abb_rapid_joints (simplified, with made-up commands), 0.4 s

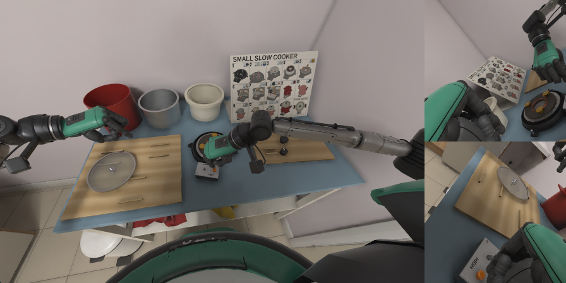R joints 58 60 -75 128 75 -50 -17, 337 -62 76, 3 2 -100, 18 98 2, 0, tips 23 46 82, 17 51 125, 6 44 75, -10 40 69, -22 38 63. L joints 4 48 5 114 111 -67 -58, 418 191 189, 18 -54 -82, -26 78 -57, 0, tips 21 -44 80, 18 -48 124, 6 -43 74, -10 -40 66, -22 -39 60. Torso joints 315. Base. Head -9 48. Camera 102 -12 515, 61 -10 -79, -16 -99 1
T_ROB_R: MoveAbsJ [58.1,60.0,-75.5,128.2,75.3,-50.2,-17.2], v10, fine, tool0;
T_ROB_R: g_MoveTo 0.0;
T_ROB_R: Set_thumb [23.2,46.4,81.7];
T_ROB_R: Set_index [16.7,50.8,125.2];
T_ROB_R: Set_middle [6.2,43.9,75.0];
T_ROB_R: Set_ring [-10.2,39.6,69.4];
T_ROB_R: Set_little [-22.4,38.4,63.1];
T_ROB_L: MoveAbsJ [4.2,48.1,5.3,113.5,110.8,-67.3,-58.0], v10, fine, tool0;
T_ROB_L: g_MoveTo 0.0;
T_ROB_L: Set_thumb [20.8,-44.2,80.3];
T_ROB_L: Set_index [17.6,-47.5,124.5];
T_ROB_L: Set_middle [5.9,-43.2,74.5];
T_ROB_L: Set_ring [-9.7,-40.2,65.8];
T_ROB_L: Set_little [-22.4,-39.0,59.8];
Set_torso [315.1];
Set_base [0.0,0.0,0.0];
Set_head [-9.0,48.5];

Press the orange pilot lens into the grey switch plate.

T_ROB_R: MoveAbsJ [53.3,64.6,-73.0,125.8,90.1,-40.7,-31.4], v50, fine, tool0;
T_ROB_R: g_MoveTo 0.1;
T_ROB_R: Set_thumb [21.8,44.7,80.6];
T_ROB_R: Set_index [16.7,47.8,124.2];
T_ROB_R: Set_middle [5.6,43.9,74.8];
T_ROB_R: Set_ring [-10.1,39.8,66.7];
T_ROB_R: Set_little [-22.5,38.3,59.3];
T_ROB_L: Set_thumb [20.7,-44.3,80.3];
T_ROB_L: Set_index [17.5,-47.5,124.4];
T_ROB_L: Set_middle [6.7,-43.0,74.4];
T_ROB_L: Set_ring [-9.7,-40.2,65.7];
T_ROB_L: Set_little [-22.4,-39.0,59.7];
Set_base [0.1,-0.1,0.0];
